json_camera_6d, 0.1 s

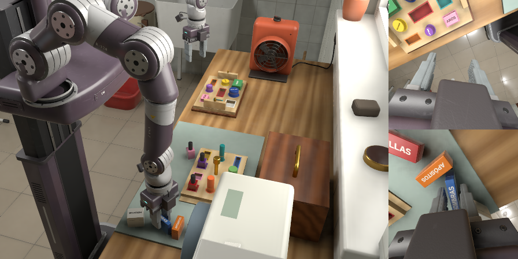R -92 249 1055, -1 81 59, -69 42 -59, 26. L 6 -292 1504, -2 80 59, -80 35 -50, 60. Base. Camera 1722, 1 -80 -60
{"right": {"position": [-0.092, 0.249, 1.055], "rotation": [0.726, 0.413, -0.550, -0.687, 0.425, -0.589], "gripper": 0.026}, "left": {"position": [0.006, -0.292, 1.504], "rotation": [0.606, 0.480, -0.634, -0.795, 0.350, -0.495], "gripper": 0.060}, "base": [0.000, 0.000, 0.000]}

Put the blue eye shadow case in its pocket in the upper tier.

{"right": {"position": [-0.093, 0.248, 1.055], "rotation": [0.726, 0.411, -0.550, -0.687, 0.425, -0.589], "gripper": 0.000}, "left": {"position": [0.006, -0.292, 1.504], "rotation": [0.607, 0.480, -0.634, -0.795, 0.350, -0.495], "gripper": 0.060}, "base": [0.000, 0.000, 0.000]}
